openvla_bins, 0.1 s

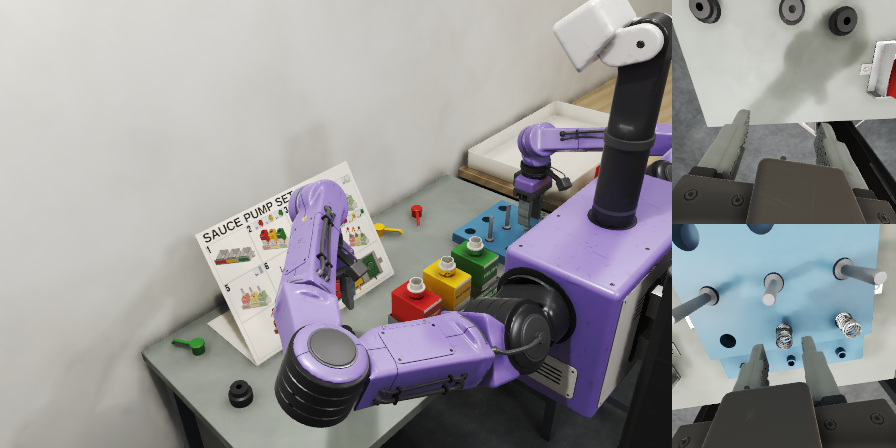R 483 -17 1528, 7 84 54, 73 -41 54, 36. L -13 148 1073, 7 84 54, 87 -31 37, 68. Base. Camera 925, -7 -84 -54

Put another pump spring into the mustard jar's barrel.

128 135 132 128 128 128 98 128 128 128 128 128 128 184 128 128 128
